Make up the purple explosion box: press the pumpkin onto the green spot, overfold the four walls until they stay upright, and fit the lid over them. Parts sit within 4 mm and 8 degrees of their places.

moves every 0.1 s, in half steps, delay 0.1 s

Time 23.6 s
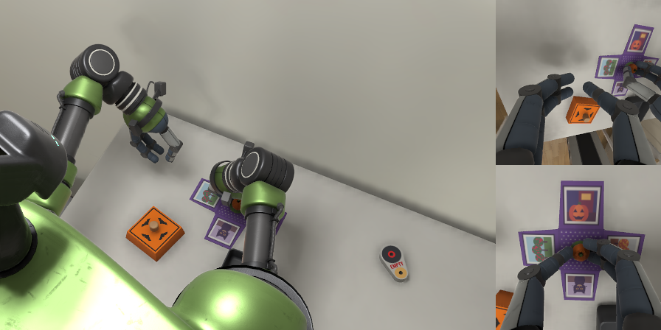C557 R504859463508597522595500468016t500485645i512515646m488520645e508801359 L467843480523597488587474459013t500515645i512486647m488486647e415799411

L501498499
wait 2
Rt500506498i500496498m500494498 L507500496
R500504497t500499500i500499500m500499500 L514502492501500501500
R500502497t500498500i500501500m500501500 L523504487
R500496497t500497500i500502500m500503500 L529506484501500501500
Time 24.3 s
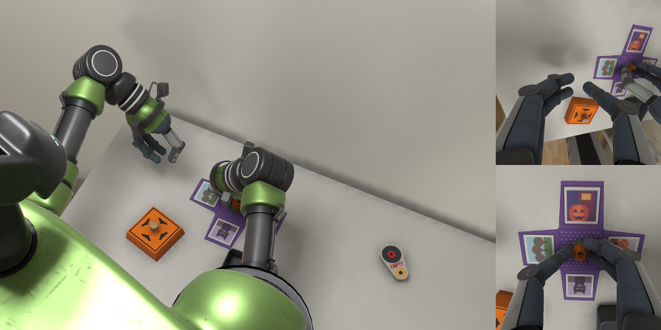C557 R504859463508597522595500468018t500483645i512516646m488521645e508801359 L469843479523597489587475459013t500515645i512486647m488486647e416799410

R502476496t500497500i500504500m500504500 L536506480501500501500
R504452496500500503500t500490500i500509500m500509500 L541508479503500503500
R522444488494504511500t500490500i500510501m500508501 L542514478501500504500
R541454479489506521500m500503501 L541520479
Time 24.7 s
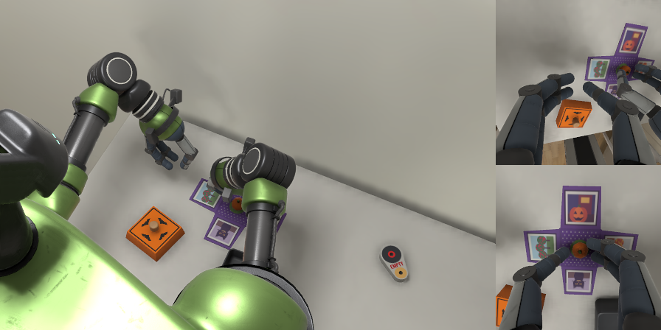C557 R505854463506597521595501468031t500476645i512522646m488527646e508801359 L475845476521597489588476458013t500515645i512486647m488486647e418800409

R555472474486510529500m500499501 L535528482503500503500
R563486472484510533500 L528532486
R571502468486510532500 L520532490
R575514464486508526500 L513530491501500501500
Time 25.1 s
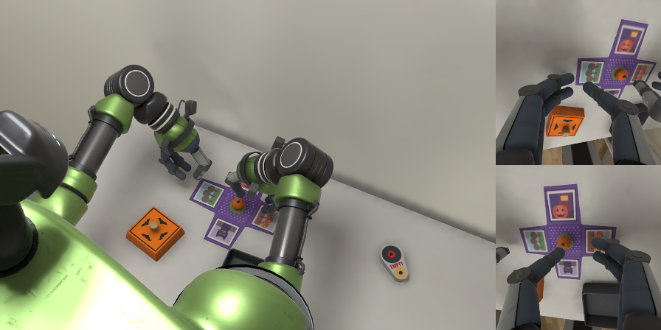C557 R514850458490599513591514462039t500471645i512527647m488528647e513800360 L481850474519598490588478458013t500515645i512486647m488486647e420800407

R568524465491504517500 L510524493
R555526471 L507518493
R532520482
L500502497
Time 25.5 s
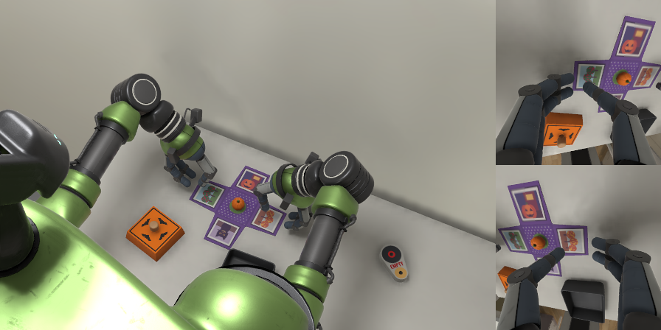C557 R526854453480598508588522458039t500471645i512527647m488528647e519799361 L483855473519598491588479458013t500515645i512486647m488486647e420800407

hold
hold
R499498499
hold
hold
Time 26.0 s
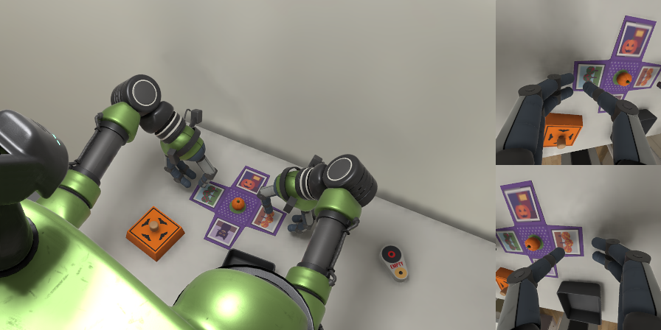C557 R527855452481598508588521458039t500471645i512527647m488528647e519799360 L483855473519598491588479458013t500515645i512486647m488486647e420800407

Lt500482494
Lt500478489
Lt500479489
Lt500485491
hold
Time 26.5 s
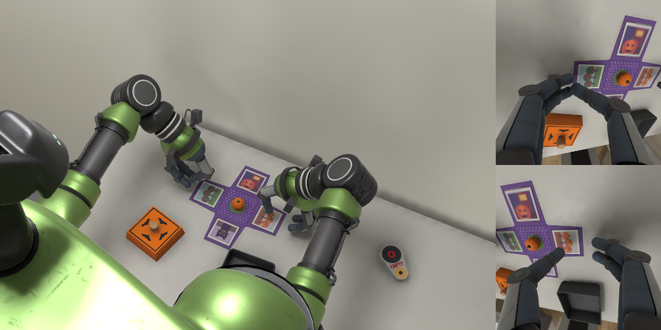C557 R527855452481598508588521458039t500471645i512527647m488528647e519799360 L483855473519598491588479458000t500495636i512486647m488486647e420800407

hold
Lt500497498
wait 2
Rt500511502i500490501m500490501
Rt500518497
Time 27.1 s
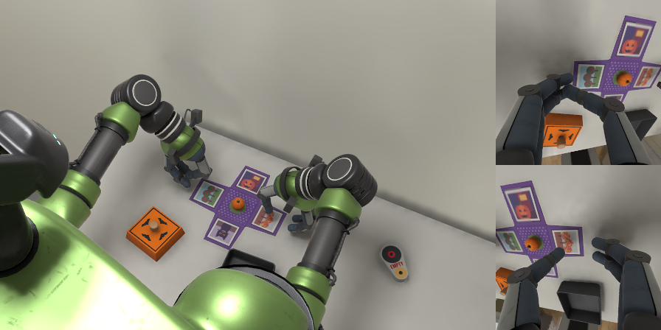C557 R527855452481598508588521458039t500471645i512527647m488528647e519799360 L483855473519598491588479458000t500488632i512484647m488484647e420800407

Rt500522493i500489500m500489500
Rt500522490m500493499
Rt500519492
Rt500516493
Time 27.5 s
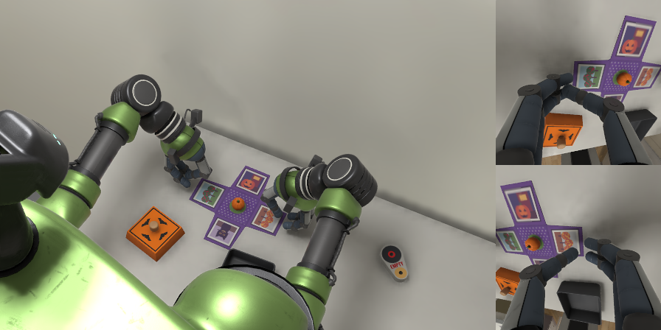C557 R527855452481598508588521458004t500495640i512516647m488517647e519799360 L483855473519598491588479458000t500487632i512484647m488484647e420800407

Rt500513494
hold
hold
hold
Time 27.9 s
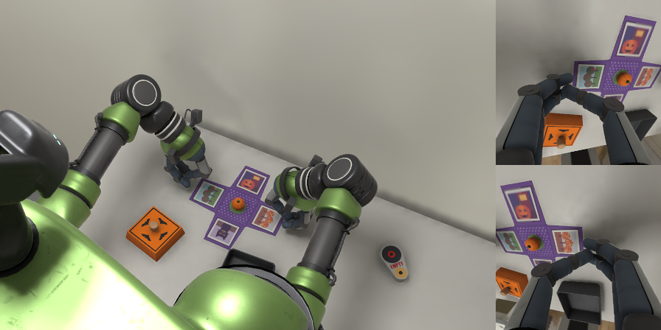C557 R527855452481598508588521458000t500512632i512515647m488515647e519799360 L483855473519598491588479458000t500487632i512484647m488484647e420800407

R499510499501502499500 L500510497
R497520497 L500520497
R496528498 L500526497
R496526498 L501526499
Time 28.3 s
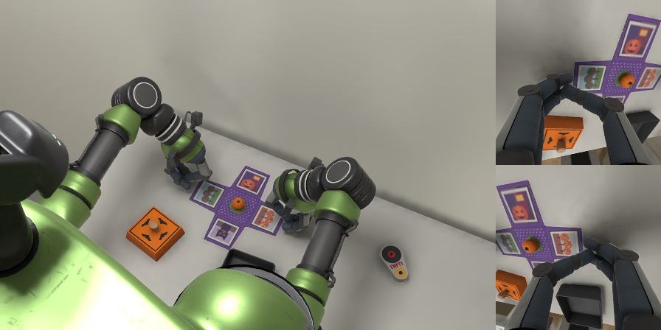C557 R526858452481598509588521458000t500512632i512516647m488516647e519800360 L483858472519598491588479458000t500487632i512484647m488484647e421800407

R496518498
hold
hold
R494504500i500499499m500498500 L504504496i500502499m500502499
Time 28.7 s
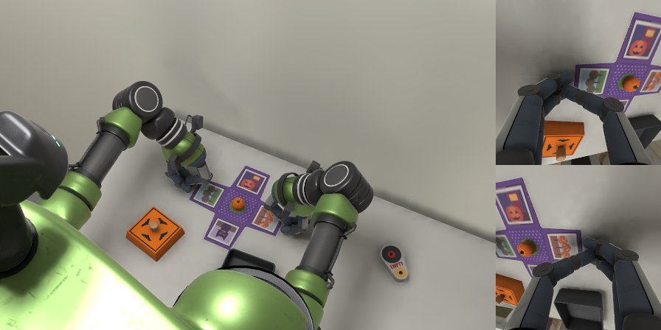C557 R526860452481598509588521458000t500513632i512515647m488515647e519799360 L483860472519598491588479458000t500487632i512485647m488485647e421800407

R489504502m500497499 L509504495m500503499
R486502505i500498499 L512502492i500503499
R486502505 L513502491m500503499
R490500501i500497500m500497500
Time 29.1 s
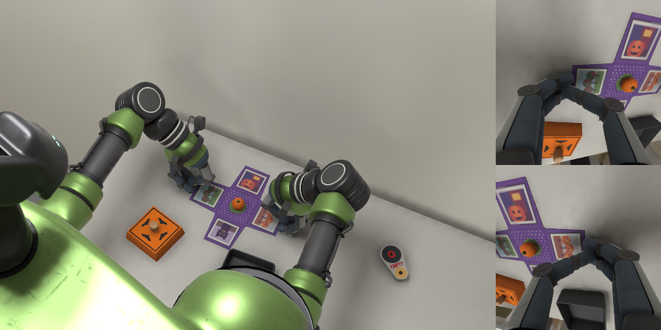C557 R524860453481598509588521458000t500513632i512515646m488515646e518799361 L485860472519598491588479458000t500487631i512485646m488485646e421800407

R494498500 L506498495i500502500
R494490500i500498500m500498500 L503490494i500504500m500505500
R494480500500500500500i500497499m500497499 L505478493i500505500m500507499
R492470500497500494500i500495498m500495498 L507470493503500506500i500507498m500509498
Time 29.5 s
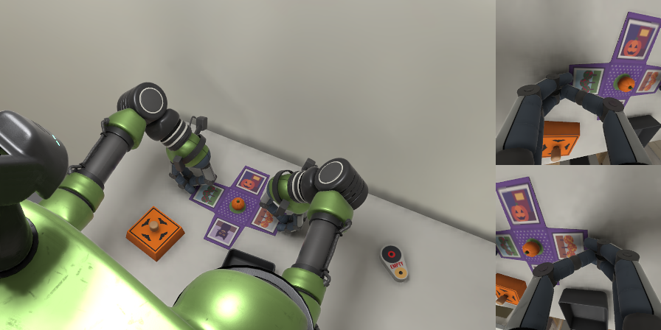C557 R524859453482598509588520458000t500513631i512517648m488517648e518799361 L485859472518598491589480458000t500486631i512483648m488483648e421800407

R487468501493500487500i500492497m500492497 L512468492507502513500i500509497m500511497
R483470505492500483500i500490496m500490496 L515470489509500519500i500510496m500512495
R480472508491500481500i500488495m500488495 L517472489510500520500i500509495m500511495
R478474509491500481500i500486495m500486495 L522474488509500519500
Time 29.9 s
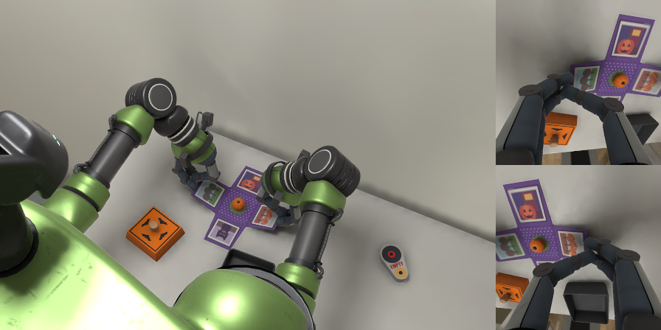C557 R523854454490599505590511457000t500514631i512516647m488516647e517799361 L487854471510599495590489457000t500487631i512485647m488485647e423800406

R476478509491500481500i500486495m500486495 L523478487508500517500
R481486506 L517486489505500512500
L509496495
R499506499501500504500 L499506499499500496500i500499501m500499501
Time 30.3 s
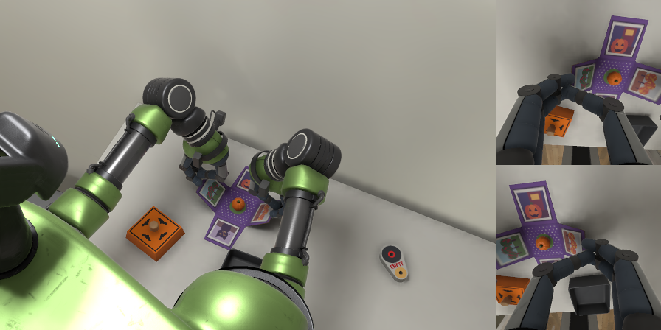C557 R520850455500600500590500457000t500513632i512513646m488513646e514799364 L490850470500600500590500457000t500487631i512487645m488486646e426800405

R504514496505500509500 L493512501496500490500m500498501
R507520493507500513500 L489518502493500487500m500498501
R512520492508502517500 L486518505492500483500m500501500
R519512488510500523500 L476512509490500477500i500506499m500505499
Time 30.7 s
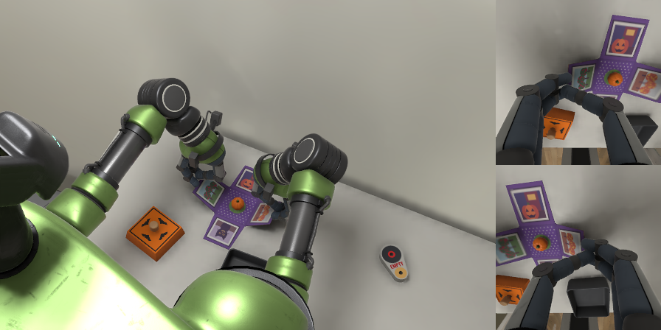C557 R522851454495600503590505457000t500513632i512512646m488512646e515799363 L488852470505600498590495457000t500486631i512482647m488481648e425800406

R526506484513500526500 L470504511487500474500i500510498m500509497
R522500485510500520500t500502499i500504502m500504502 L473498509490500480500i500511497m500510496
Ri500505502m500505502 Li500503499m500503499
Li500499500m500499500
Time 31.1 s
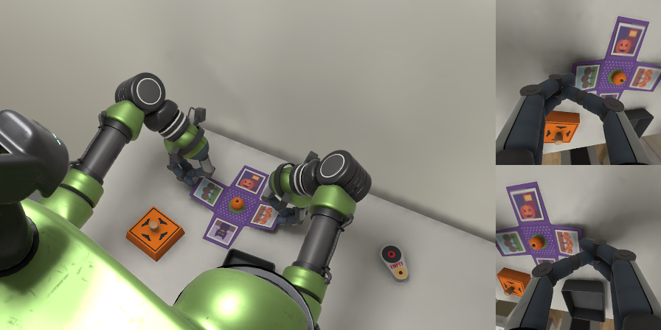C557 R525853453482598509588520457000t500513632i512512646m488512646e518800360 L484853472518598491588480458000t500487632i512487647m488487646e421800407

hold
R501498499 Li500499500
hold
hold
hold
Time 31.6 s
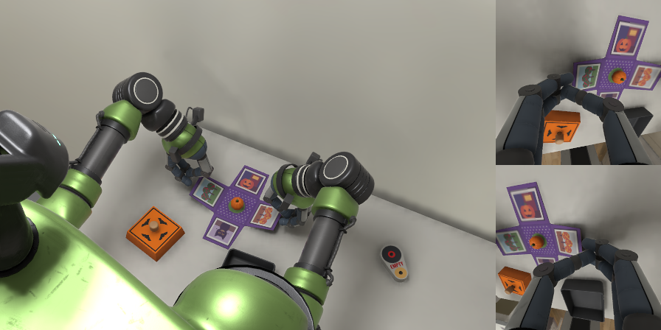C557 R525853453481598509588521457000t500514632i512514647m488514647e518800360 L484853472519598491588479458000t500486631i512485647m488485647e421800407

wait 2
R499512499 L497512500
R496526498 L496526501501502499500
R492530500 L497532500
R489526502 L504526496
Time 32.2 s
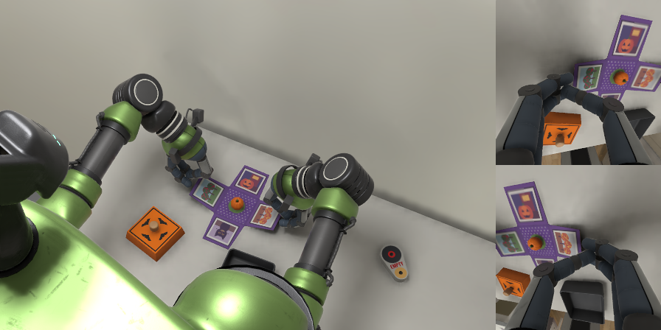C557 R525855453481598509588521457000t500514632i512514647m488514647e518800360 L484855472519598491588479458000t500486631i512485647m488485647e421800407

R486514505 L510516493
R484504506 L516506491
R483490505 L513496491
R484480504 L507490493
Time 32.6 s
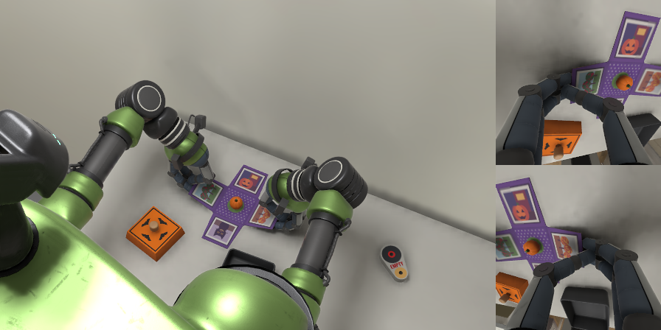C557 R523858454481598509588521457000t500514632i512514647m488514647e518800360 L485859472519598491588479457000t500486631i512485647m488485647e421800407

R483474505 L503490494i500502499
R483476505t500498500 Lt500501501i500503498m500504499
R481476506t500497501 Lt500502501i500505498m500505499
R478478509501500501500 Lt500502502i500506498m500506499
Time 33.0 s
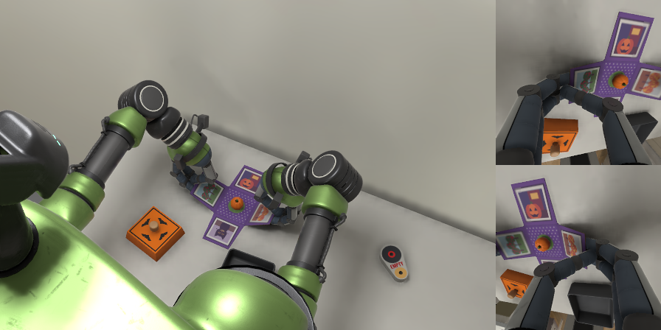C557 R521854455482598509588521457000t500515630i512514647m488514647e517800361 L486857471519598491588479457000t500485630i512484647m488484647e421800406

R476480509501500504500t500497502 Lt500503502i500506498m500507498
R476484509505500509500t500497503 Lt500503503i500506499
R478488509509500519500t500497505 L501500499
R480494508514500528500m500499499
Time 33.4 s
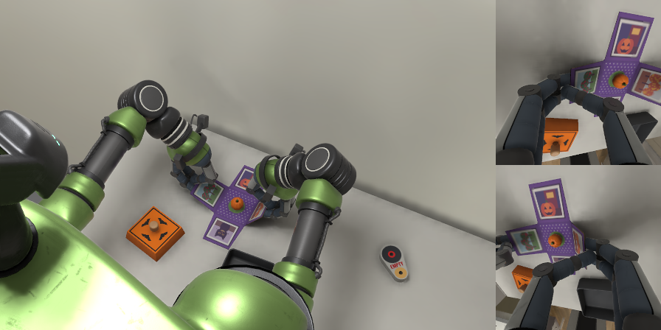C557 R517850457480597510588523458000t500514630i512515647m488515647e516799361 L486857471519598491588479457000t500486631i512486647m488486647e421800406

R483498505517500536500t500497505
R484500506520500539500t500498503 Lt500499499i500499500m500499500
R486500505520500539500t500499500 Li500498500m500498500
R486502505520500539500t500500499m500499500
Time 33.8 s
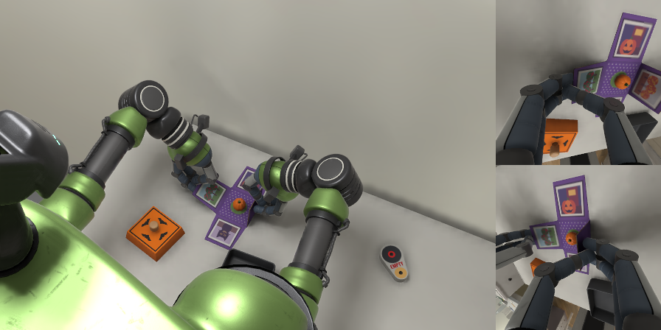C557 R512850459458589520580546462000t500514633i512515647m488515647e518800360 L486857471519598491588479457000t500487631i512486647m488486647e422800407

R487504504518500538500t500500498m500499500 Lt500499500
R488504505516500535500
R487506507512500525500
R484508506508500514500
